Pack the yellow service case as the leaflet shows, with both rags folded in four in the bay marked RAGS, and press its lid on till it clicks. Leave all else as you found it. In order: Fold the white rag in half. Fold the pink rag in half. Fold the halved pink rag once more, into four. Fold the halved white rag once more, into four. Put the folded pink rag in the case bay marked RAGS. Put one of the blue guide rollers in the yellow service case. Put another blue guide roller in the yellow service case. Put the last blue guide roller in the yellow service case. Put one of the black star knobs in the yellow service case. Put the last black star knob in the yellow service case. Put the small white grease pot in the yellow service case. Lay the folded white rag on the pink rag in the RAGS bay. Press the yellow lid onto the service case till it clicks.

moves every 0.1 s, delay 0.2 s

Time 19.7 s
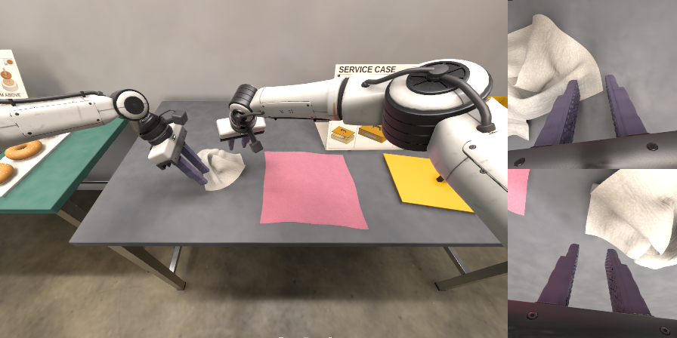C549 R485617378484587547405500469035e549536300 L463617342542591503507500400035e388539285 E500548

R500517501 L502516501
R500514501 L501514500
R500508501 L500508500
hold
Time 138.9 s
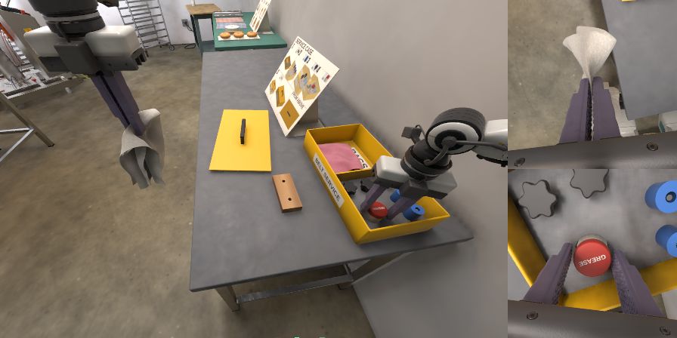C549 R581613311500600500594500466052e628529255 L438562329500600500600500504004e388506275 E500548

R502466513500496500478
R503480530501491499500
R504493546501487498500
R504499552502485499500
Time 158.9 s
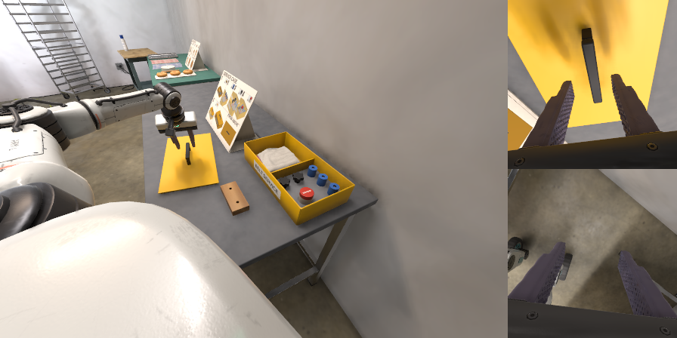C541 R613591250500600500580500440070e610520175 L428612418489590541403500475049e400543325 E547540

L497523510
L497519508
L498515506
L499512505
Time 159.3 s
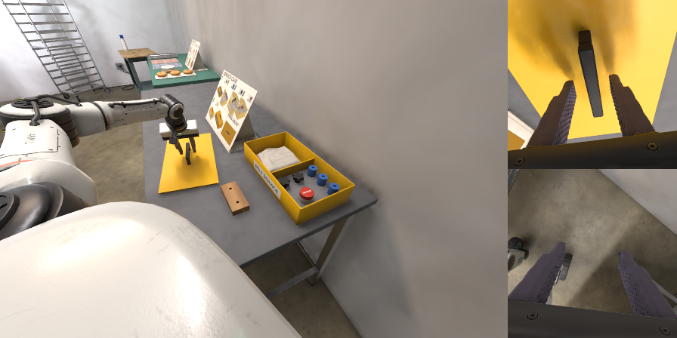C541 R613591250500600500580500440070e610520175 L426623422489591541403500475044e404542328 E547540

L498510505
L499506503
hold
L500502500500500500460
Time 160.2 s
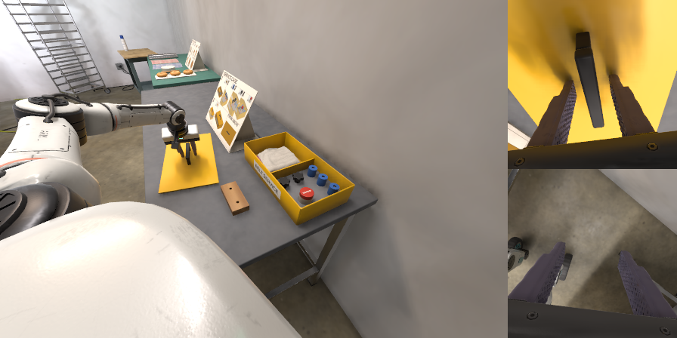C541 R613591250500600500580500440070e610520175 L426626424490590542403500476025e406542330 E547540

hold
hold
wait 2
L500489499
L500475499
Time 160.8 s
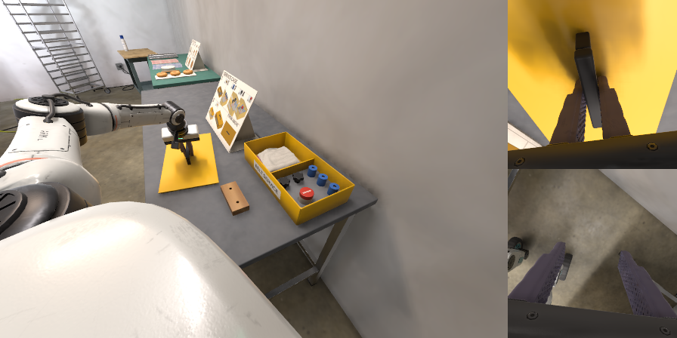C541 R613591250500600500580500440070e610520175 L426626424490590541403500476016e406542330 E547540

L501458501
L501448500
L503447497
L505452494
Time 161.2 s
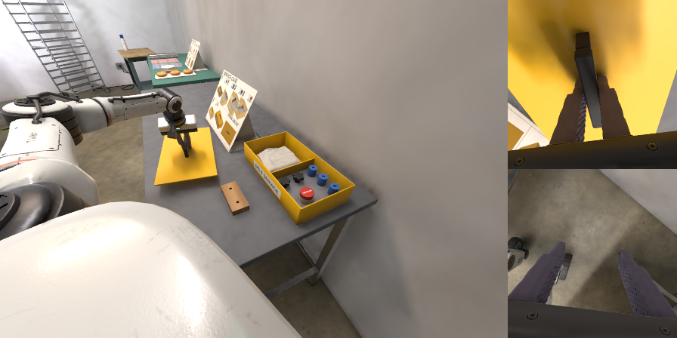C541 R613591250500600500580500440070e610520175 L426608424490591541403500476016e403542328 E547540

L513463485501499500500
L521474474501498500500
L527484466500498500500
Re500499500 L531490461499498500500e494506494
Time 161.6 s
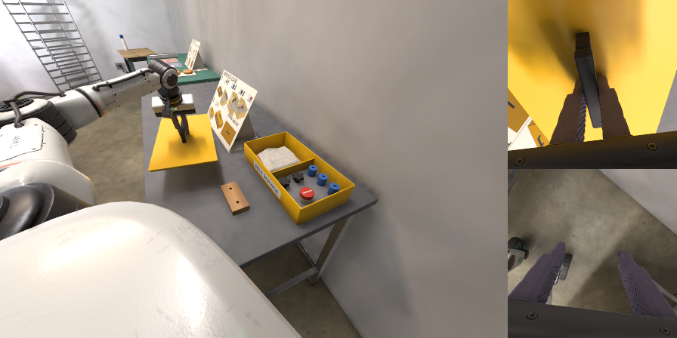C541 R613591250500600500580500440070e610520175 L433594415489590541404500474016e400542325 E547540

L533492459500498500500
L534492459500498500500
L535493460499498500500
L537493462499498499500
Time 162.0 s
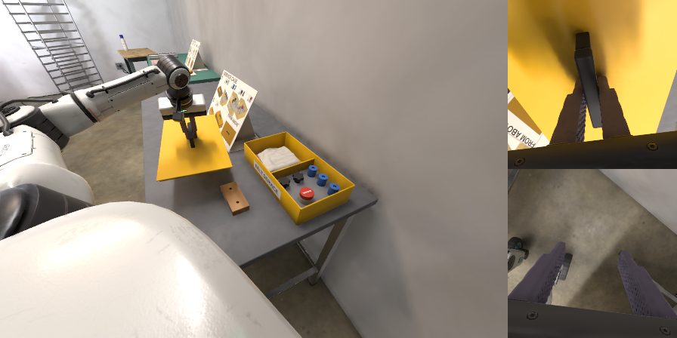C541 R613591250500600500580500440070e610520175 L445591400487590541404500470016e398544323 E547540

L540495466499498499500
L542496470499498500500
L545497474500498500500
L548498479500498500500
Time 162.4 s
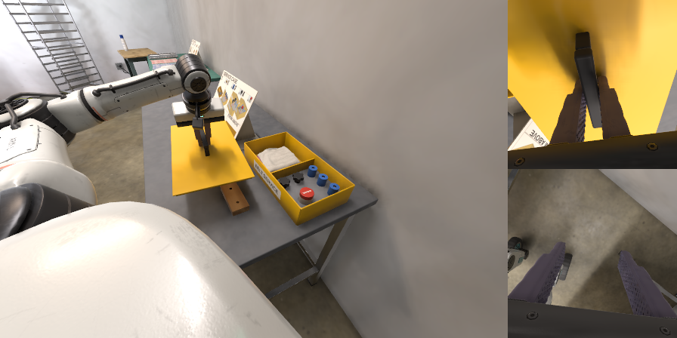C541 R613591250500600500580500440070e610520175 L461589385486591540406500467016e404541328 E547540

L549499483e537481523
L550500488500499499500
L550500495500498499500
L549503500499498500500
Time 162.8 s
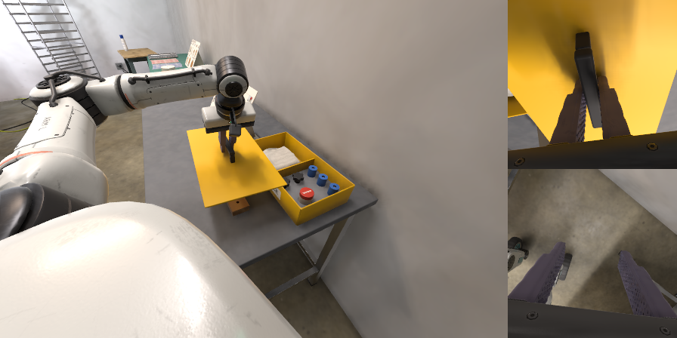C541 R613591250500600500580500440070e610520175 L485589377484591539407500463016e419533338 E547540

L549504506500498499500
L549505511501498499500
L548506516e550493507
L547506519501499500500e549494503
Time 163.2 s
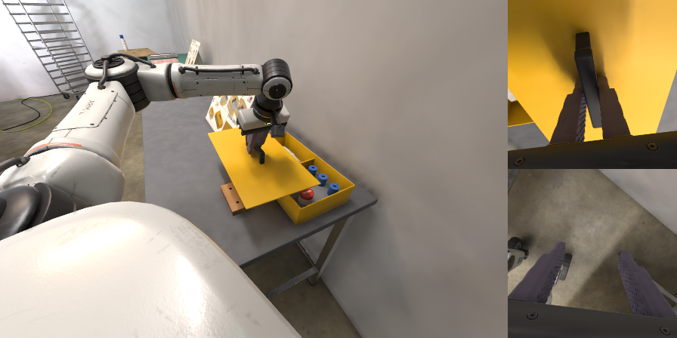C541 R613591250500600500580500440070e610520175 L504591379483591538409499460016e442529345 E547540

L547506521501498499500e550498500
L546507521501498499500
L540509518
L532512514501499500500
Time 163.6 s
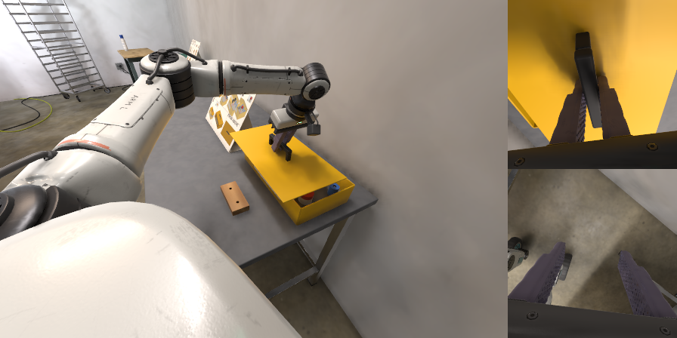C541 R613591250500600500580500440070e610520175 L525595388481591537410499456016e465528345 E547540

L518517509
L506520504
L500513502
hold
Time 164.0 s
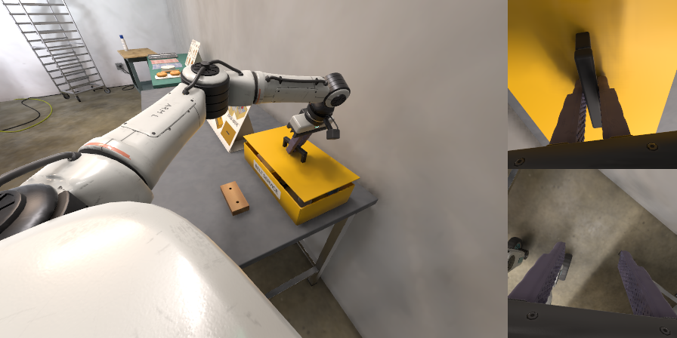C541 R613591250500600500580500440070e609520175 L534603392481591538410499455016e476533343 E547540

L499498500
hold
hold
hold
hold
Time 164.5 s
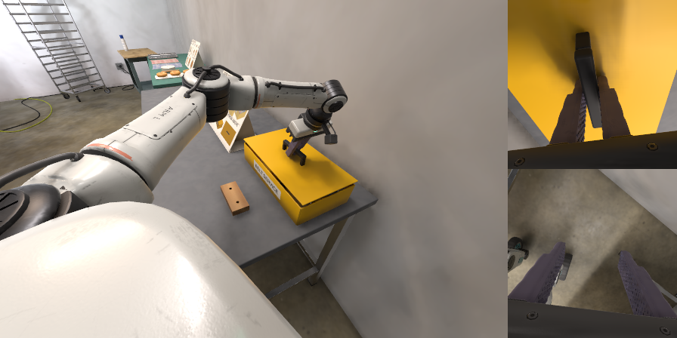C541 R613591250500600500580500440070e610520175 L534604392481591538410500456016e476533343 E547540

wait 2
L499500500
L499502500500501500500
L500505500
L500506500
L500507500
L500506499
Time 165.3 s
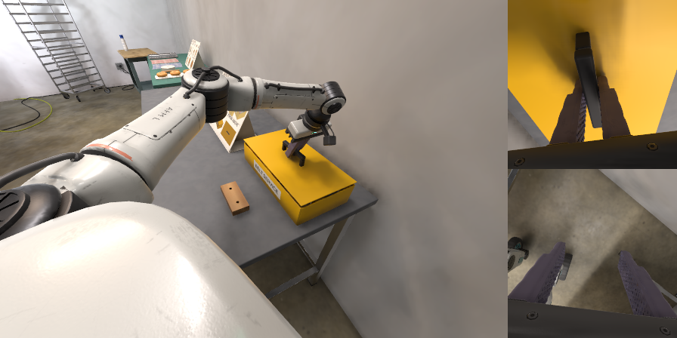C541 R613591250500600500580500440070e610520175 L534606392481591538410500456016e476534343 E547540

L500504500
hold
hold
L500506500
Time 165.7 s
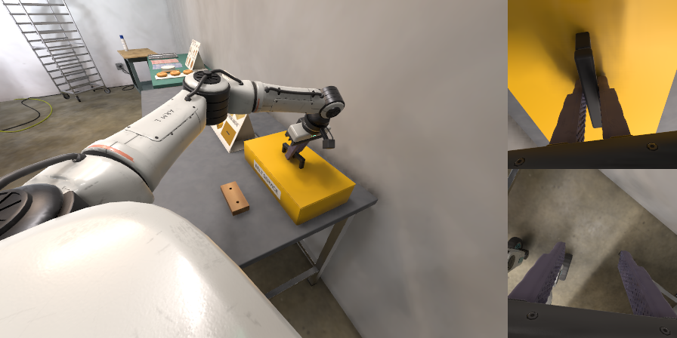C541 R613591250500600500580500440070e610520175 L534607392481590538410500456016e476535343 E547540

L499509500
L499512500
L499515500
L500518500
L500520500
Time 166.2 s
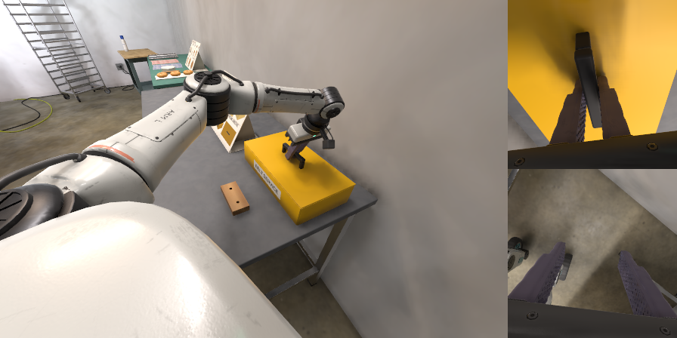C541 R613591250500600500580500440070e610520176 L534608393482590538410500456016e476536344 E547540

hold
L499521500
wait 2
L500517500
L500512500
L500508500
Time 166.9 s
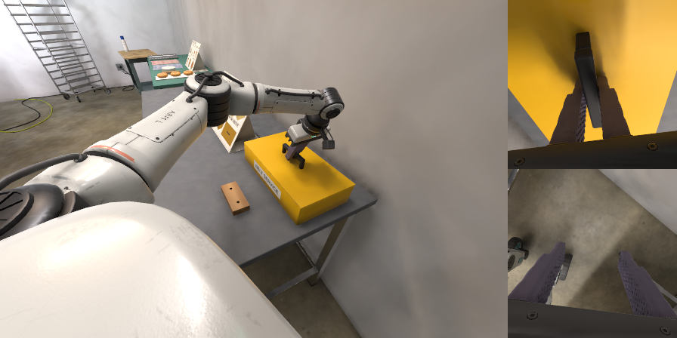C540 R613591251500600500580500440070e610520176 L534608393482590539410501456016e477536344 E547540

L500504500e502498500
L500499500e500495499
L500496500
L500495500
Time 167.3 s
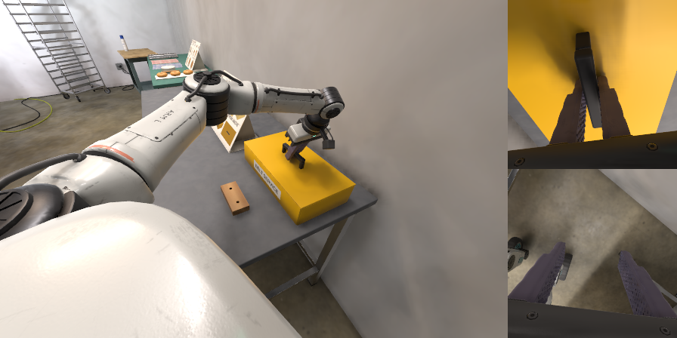C541 R613591250500600500580500440070e610520175 L534608392482590539410501456016e476535343 E547540

hold
hold
hold
L500498500499500500529
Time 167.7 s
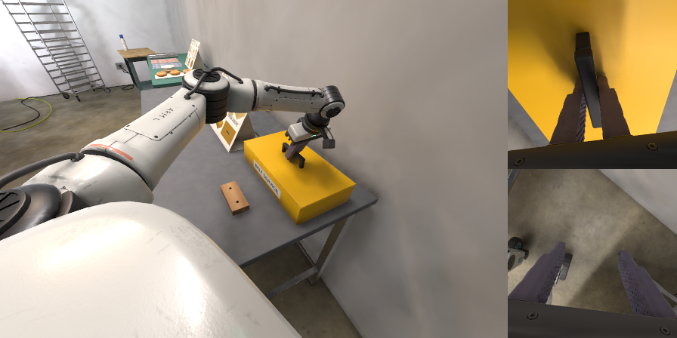C541 R613590250500600500580500440070e610520175 L534607392481590538410500456016e476534343 E547540

L500499500500500500500
L500500500
L500498499
L502486495
L504473490
L502467485
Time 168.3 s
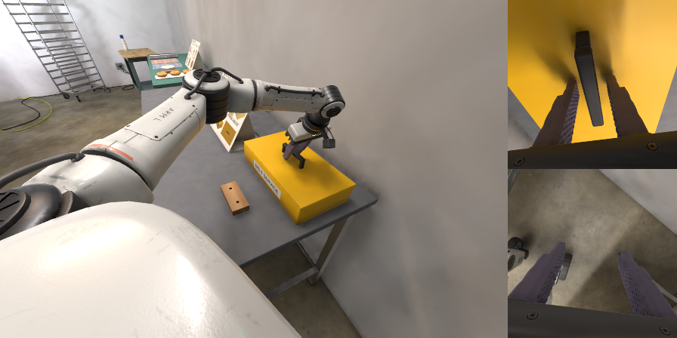C541 R613591250500600500580500440070e610520175 L534605391482590539410500456045e476533343 E547540

L498467480
L492466475e486480500
L488466471
L487466469
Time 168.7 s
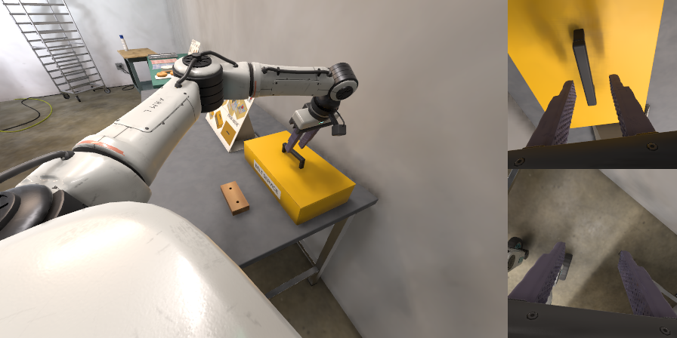C541 R613591250500600500580500440070e610520175 L533590383482590539410501457045e472526343 E547540

L488468471
L492480482
hold
hold
